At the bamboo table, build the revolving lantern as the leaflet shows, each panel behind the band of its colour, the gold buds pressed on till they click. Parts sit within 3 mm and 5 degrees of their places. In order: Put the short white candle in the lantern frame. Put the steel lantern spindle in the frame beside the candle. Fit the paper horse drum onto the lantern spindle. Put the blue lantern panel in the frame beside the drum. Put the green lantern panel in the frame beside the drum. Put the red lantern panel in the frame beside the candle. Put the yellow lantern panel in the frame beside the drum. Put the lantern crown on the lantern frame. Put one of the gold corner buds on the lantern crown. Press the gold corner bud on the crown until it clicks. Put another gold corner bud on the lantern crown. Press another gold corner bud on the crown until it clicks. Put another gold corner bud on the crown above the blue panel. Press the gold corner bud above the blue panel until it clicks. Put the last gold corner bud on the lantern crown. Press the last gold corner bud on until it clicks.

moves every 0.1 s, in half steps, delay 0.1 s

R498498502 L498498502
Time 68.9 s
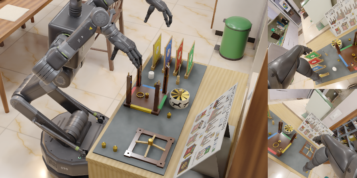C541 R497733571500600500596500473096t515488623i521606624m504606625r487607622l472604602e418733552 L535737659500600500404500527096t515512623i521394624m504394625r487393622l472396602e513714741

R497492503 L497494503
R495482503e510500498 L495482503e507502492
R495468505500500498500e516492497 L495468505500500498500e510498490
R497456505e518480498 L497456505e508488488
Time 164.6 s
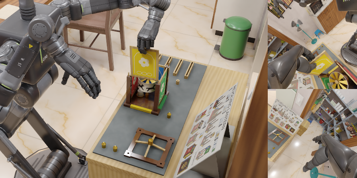C541 R463693477500600500594500465096t515488623i521606624m504606625r487607622l472604602e395705465 L517735592500600496549504587001t515464624i523446625m506449625r490458558l478459552e496715675

L493514504
L497514505t499494498i500503499m500504498
L506514501501500506500
L515514495502500510500
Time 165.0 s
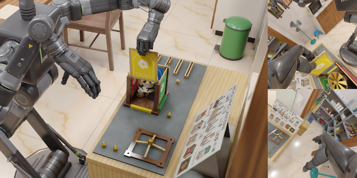C541 R463693477500600500594500465096t515488623i521606624m504606625r487607622l472604602e395705465 L516738592499600496549504587001t515464624i523447625m506449625r490458558l478459552e496717675

L511510496502500508500
hold
hold
hold
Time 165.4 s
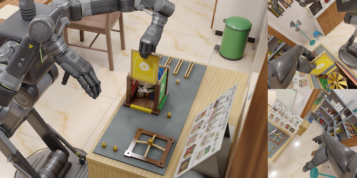C541 R463693477500600500594500465096t515488623i521606624m504606625r487607622l472604602e395705465 L518740591494600497549505587001t515464624i524447625m506449625r490458558l478459552e496717673

hold
hold
L500514502
L500534500500498500500e498508509
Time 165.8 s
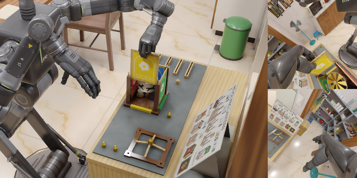C541 R463693477500600500594500465096t515488623i521606624m504606625r487607622l472604602e395705465 L518740591495600497549505587001t515464624i524447625m506449625r490458558l478459552e496718673

L498558502
L497572503500498500500
L498584502
L498590502
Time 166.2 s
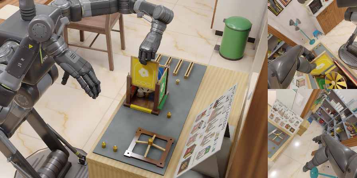C541 R463693477500600500594500465096t515488623i521606624m504606625r487607622l472604602e395705465 L518753591494600498548505588001t515464624i524447625m506449625r490458558l478459552e496724676

L498590502
L498584502e495534503
L498568502e496522501
L498550502
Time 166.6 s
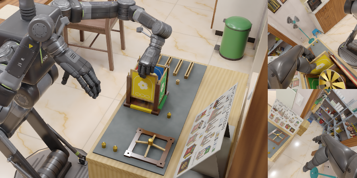C541 R463692477500600500594500465096t515488623i521606624m504606625r487607622l472604602e395704465 L518772591494600498548505588001t515464624i524447625m506449625r490458558l478459552e494731677

L498536502
L498520502
L498510502
hold
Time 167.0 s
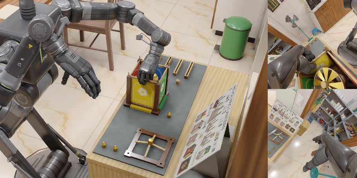C541 R463693477500600500594500465096t515488623i521606624m504606625r487607622l472604602e395704465 L518779591494600498548505588001t515464624i524447625m506449625r490458558l478459552e494734677

hold
L498500502t499495499m500502499
Lt500498500i500501500m500501500
Lt500501500i500499500m500499500
Lt500501500i500498500m500499500
Lt500502500i500498500m500498500
Lt500502500i500497500m500497500
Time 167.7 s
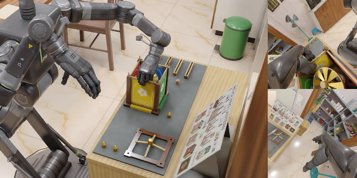C541 R463693477500600500594500465096t515488623i521606624m504606625r487607622l472604602e395704465 L518779591494600498548505588005t515466624i524445625m506448625r490458558l478459552e494734677

Lt500506500i500493500m500493500r500501501l500500501
L498496500t500504500i500493500m500490500r500500503
Lt500502500r500500504l500502505
Lt500499500r500501504
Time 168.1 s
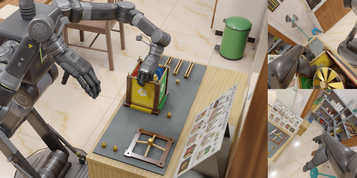C541 R463693477500600500594500465096t515488623i521606624m504606625r487607622l472604602e395704465 L518779591494600498548505588017t515471624i524438625m506438625r490458560l478460554e494734677

Lr499500503l500500503
Ll500500503
Lr500500502l501500502
L498498500
Ll501500501
Lr500501501l500500501
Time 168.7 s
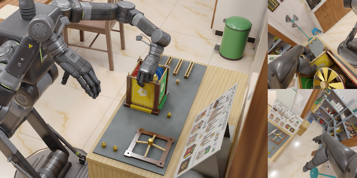C541 R463693477500600500594500465096t515488623i521606624m504606625r487607622l472604602e395704465 L518779591494600497548505588017t515469624i524437625m506437625r490459564l479461559e494734677

L498488502t500506500i500494500m500494500
L498470502t500511500i500488500m500489500r500501501
L501448494500498500500t500512500i500487500m500488500
L502430479500492500500r500500501
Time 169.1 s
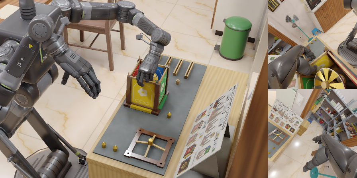C541 R463693477500600500594500465096t515488623i521606624m504606625r487607622l472604602e395704465 L518775591495600497548505588032t515477624i524429625m506429625r490460565l479461560e495732676

L505444456502482500500
L507488429502472498500e516486458
L510530410502466498500e514500450
L511548408502464498500
